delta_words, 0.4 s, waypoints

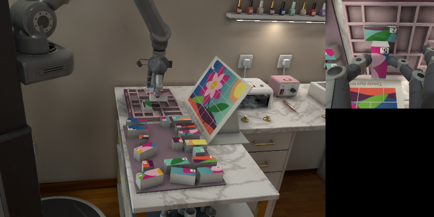R 9 600 1403, 0 100 0, -15 0 99, 33, tips 0 -29 175, 30 96 176, 0 27 178, -30 95 176. Base. Camera 717, 3 44 90, 100 -6 0

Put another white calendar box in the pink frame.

R left 13 down 4 away 137 tipaway 1 ccw 2 close 14t500508498i500500500m500488496r500500500 B500500500
